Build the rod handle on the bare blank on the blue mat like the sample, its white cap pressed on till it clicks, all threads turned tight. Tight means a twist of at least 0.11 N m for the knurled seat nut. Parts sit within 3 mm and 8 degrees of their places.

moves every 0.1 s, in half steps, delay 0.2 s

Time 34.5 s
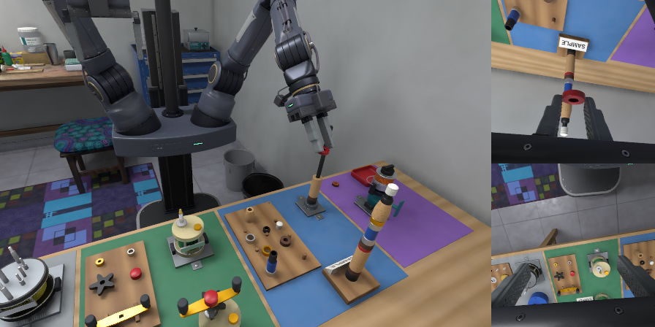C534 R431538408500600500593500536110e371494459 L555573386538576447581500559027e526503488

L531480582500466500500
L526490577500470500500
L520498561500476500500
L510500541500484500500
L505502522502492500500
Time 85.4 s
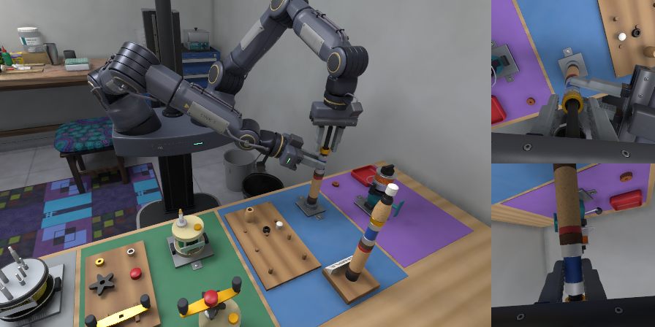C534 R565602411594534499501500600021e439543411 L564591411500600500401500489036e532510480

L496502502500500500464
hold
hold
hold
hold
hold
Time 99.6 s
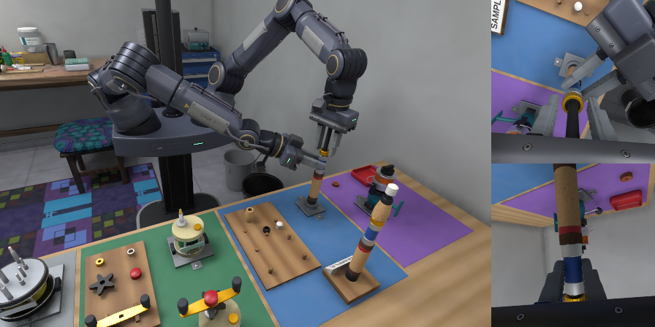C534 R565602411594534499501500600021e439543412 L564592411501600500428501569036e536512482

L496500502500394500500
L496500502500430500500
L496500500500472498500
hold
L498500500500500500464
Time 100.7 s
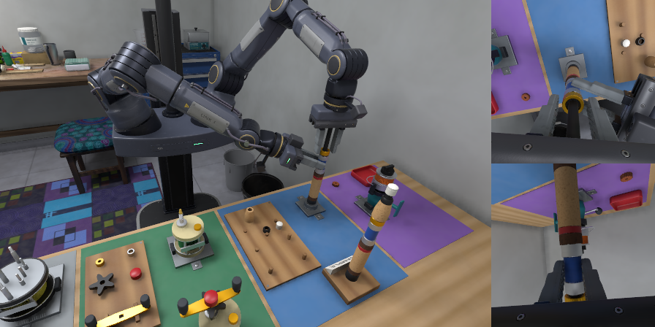C534 R565602411594534499501500600021e439543412 L564592411500600500401500484036e532510480

hold
hold
hold
L496500500500546500500e520512507
L496500500500592500500
L498500500500614500500
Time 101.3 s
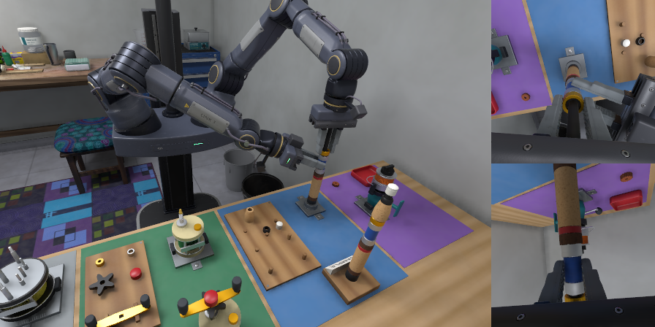C534 R565602411594534499501500600021e439543412 L564592411500600500401500484026e532510480

L496500500500614500500
L496500500500616500500
L496500500500614500500e529518512
L496500502500616500500
L496500502500614500500
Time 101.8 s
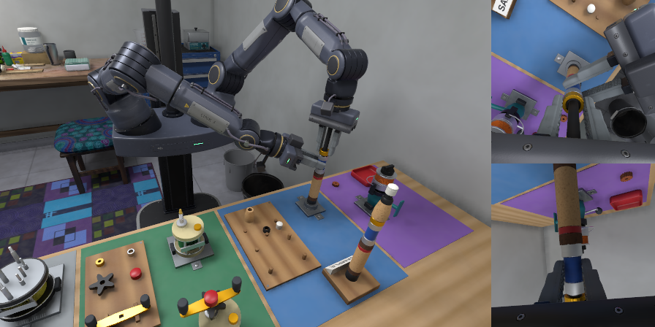C534 R565602411594534499501500600021e439543411 L564592411500600500428500569026e536512482

L496500502500614500500
L496500502500614500500
L496500502500614500500e529522510
L496500500500616500500
L496500500502616500500
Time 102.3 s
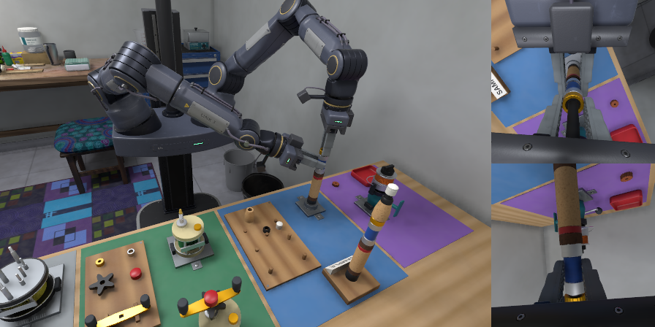C534 R565602411594534499501500600021e439543412 L564593411500600500522500598026e540515484

L496500502502614500500
L496500502500614500500e525524511
L496500502500616500500
L496500502500614500500
L496500502500614500500
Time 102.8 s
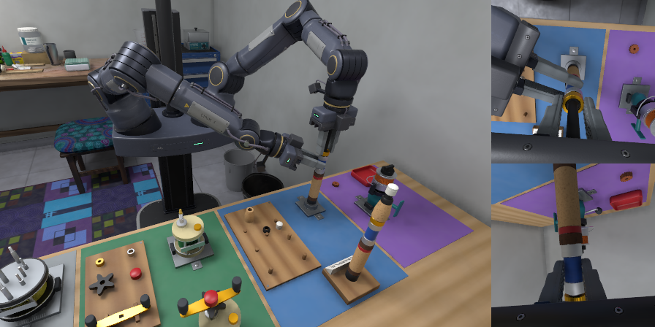C534 R565602411594534499501500600021e439543412 L564593411500600500595500531026e545519486

L496500502500614498500e525524509
L496500502500616498500
L498500502500614500500
L498500500500612500500
L498500500500614500500e524528507
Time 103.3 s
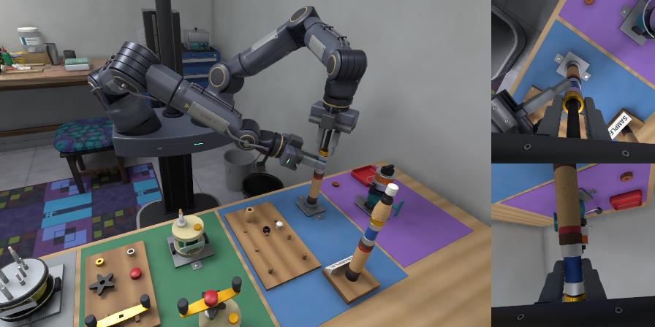C534 R565602411594534499501500600021e439543412 L564593411500600500575499434026e549523487

L498500502500614498500
L498500502500614498500
L498502502500614500500e520528507
L498502500500614500500
L496500500500608500510
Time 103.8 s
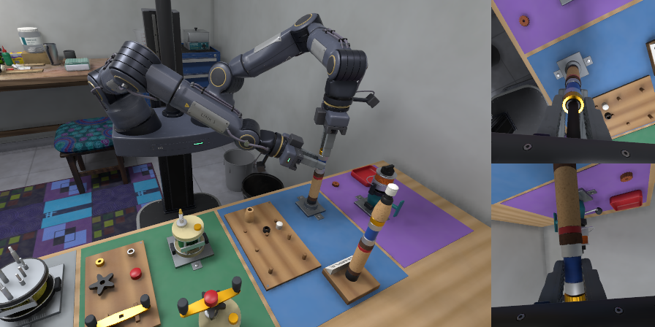C534 R565602411594534499501500600021e439543412 L564593411500600500483500401026e553527488

L496500500500570500500
hold
hold
hold
hold
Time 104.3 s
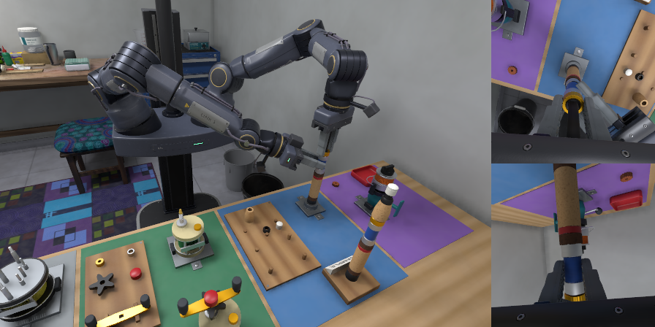C534 R565602411594534499501500600021e439543412 L564593411500600500422500437031e555531488

hold
hold
L498502502500456500500e504506506
L498502502500412500500
L496500500500392500500
L496500500500388498500e494488502
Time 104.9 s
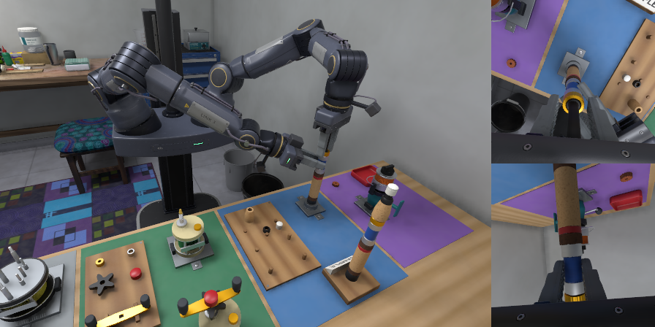C534 R565602411594534499501500600021e439543411 L564593411500600500437500422036e555531488

L498500500500386498500
L498500500500388500500
L498500500498388500500
L496500502500388500500e494492502
L496500500500388500500
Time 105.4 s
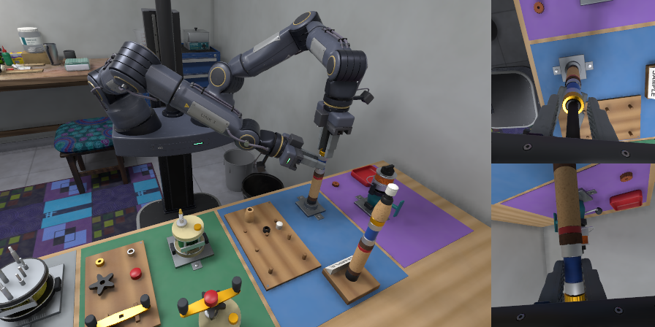C534 R565602411594534499501500600021e439543411 L564593411500600500532500405036e551526488

L498500500500386500500
L498500500500386500500
L496500502500390500500e494494500
L496500500500388500500
L496500500498390500500
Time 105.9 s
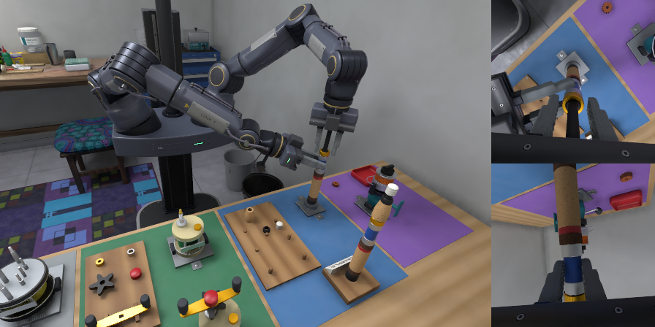C534 R565602411594534499501500600021e439543411 L564593411500600500597500477036e547521486

L498500500498388500500
L498500502500386500500e494496496
L498500500500388500500
L496500500500388500500
L496500502500390500500
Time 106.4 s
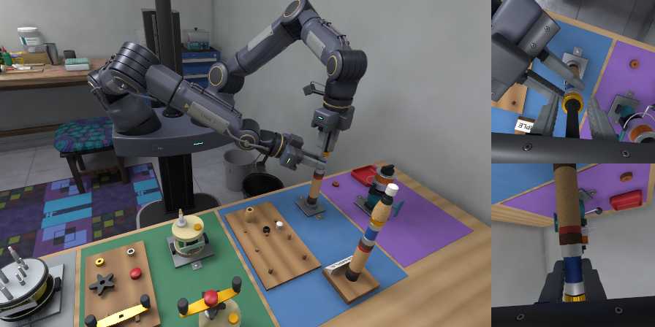C534 R565602411594534499501500600021e439543411 L564593411500600500572500570036e543518485

L496502502500388500500
L498502500498388500500e498498496
L498500500498390500500
L498500502500388500500
L496500500500386500500
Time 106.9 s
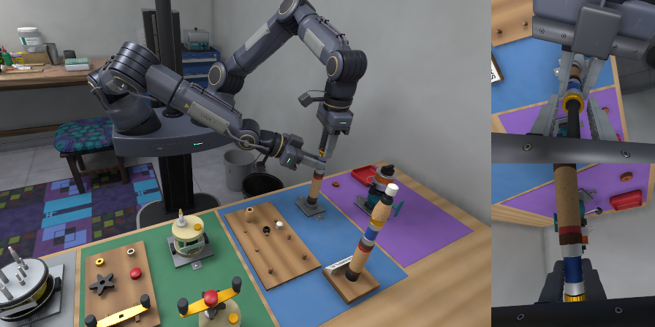C534 R565602411594534499501500600021e439543411 L564593411501600500490500599036e539514483

L496500500500388500500
L496500500500396500500e498500494
L498500500500434500500
hold
hold
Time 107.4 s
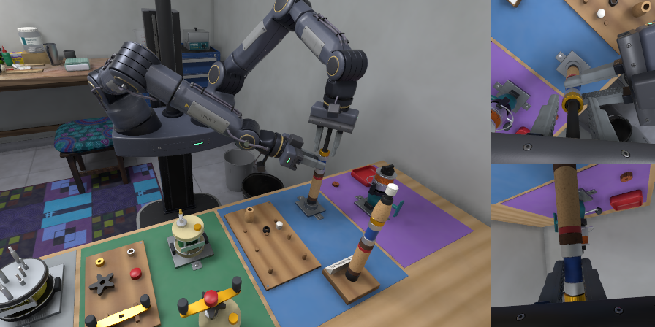C534 R565602411594534499501500600021e439543411 L564593411500600500408500540036e535512481

L496502502500500500464
hold
hold
hold
L496500500
hold
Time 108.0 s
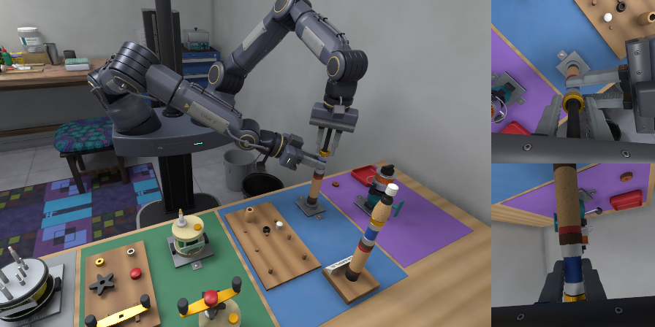C534 R565602411594534499501500600021e439543411 L564593411500600500406500535027e535512481

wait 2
L496500500500544500500
L496500500500586500500
L496500500500606500500
L496500500500608500500
L496500500500610500500e527520512
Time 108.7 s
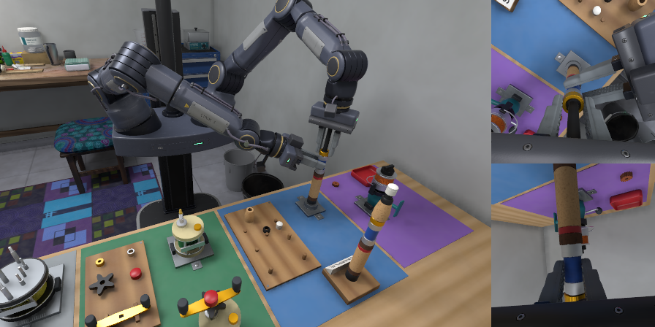C534 R565602411594534499501500600021e439543411 L564593411500600500421500561026e536512482

L496500502500606500500
L496500502500608500500
L496500502500610500500
L496500502500608500500
L496500502500606500500e527522510
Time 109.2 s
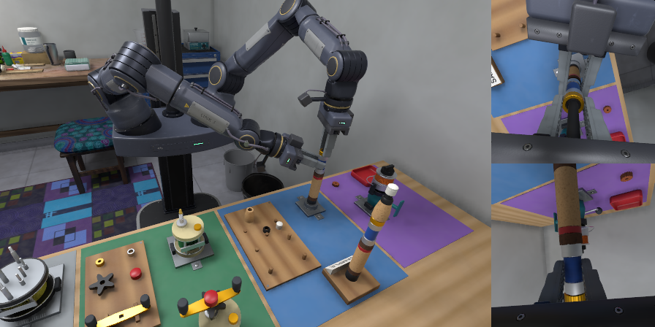C534 R565602411594534499501500600021e439543412 L564593411501600500505500600026e540515484

L496500500500608500500
L496500502500610500500
L496500502500608500500
L496500502500608500500
L496500502500606500500e525524509
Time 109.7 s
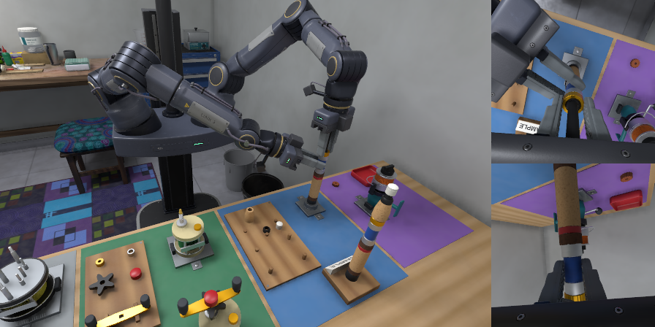C534 R565602411594534499501500600021e439543412 L564593411500600500585500553026e544518486

L496500502500608500500
L496500502500608500500
L496500500500608498500
L496500500500610498500e524526507
L498500500500604500500
